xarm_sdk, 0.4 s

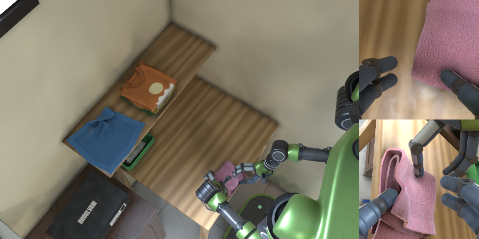R 304 -26 865, 60 65 -47, 62 0 79, 50, tips 0 -34 146, 12 33 147, -12 33 146. L 391 35 841, 40 -53 -75, -88 -1 -47, 50, tips 0 34 146, 12 -33 146, -12 -33 146. Base. Camera 183 499 2493, 28 -34 -90, -81 -58 -4
right.set_servo_cartesian([304.1, -25.5, 865.1, 120.8, -23.5, 123.7])
right.set_gripper_position(339)
right.move_thumb(0.0, -34.3, 145.7)
right.move_index(11.5, 32.7, 146.9)
right.move_middle(-11.5, 33.3, 146.5)
left.set_servo_cartesian([390.7, 35.2, 840.9, -147.9, -27.9, -106.0])
left.set_gripper_position(339)
left.move_thumb(0.0, 34.2, 145.8)
left.move_index(11.5, -33.2, 146.4)
left.move_middle(-11.5, -33.1, 146.4)
base.move(0.0, 0.0, 0.0)

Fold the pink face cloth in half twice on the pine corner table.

right.set_servo_cartesian([308.4, -25.6, 860.8, 120.8, -23.5, 123.7])
right.move_thumb(0.0, -33.7, 145.6)
right.move_index(11.5, 32.8, 146.9)
right.move_middle(-11.5, 33.8, 147.0)
left.set_servo_cartesian([390.6, 35.2, 839.4, -147.8, -27.8, -106.0])
left.set_gripper_position(353)
left.move_thumb(0.0, 37.1, 146.3)
left.move_index(11.5, -33.1, 146.3)
left.move_middle(-11.5, -33.8, 146.5)
